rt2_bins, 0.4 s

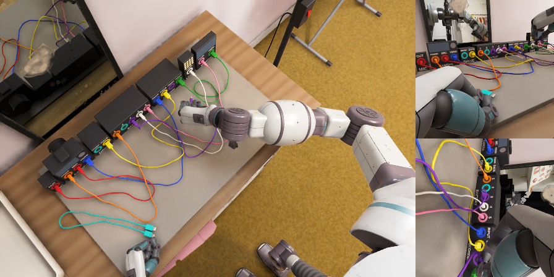R 737 -196 112, 62 -45 -64, 60 80 2, 0, tips 22 47 153, 24 72 155, 9 56 79. L 484 238 -6, 15 -55 -82, -94 18 -29, 0, tips 46 -81 125, 29 -56 79, 8 -50 80. Base. Camera 374 84 1095, 22 -22 -95, -70 -71 0

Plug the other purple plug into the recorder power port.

0 142 124 122 128 128 210 255 128 128 128 128 128 128 128 128 128 128 128 128 128 128 128 255 128 128 128 128 128 128 128 128 128 128 128 128
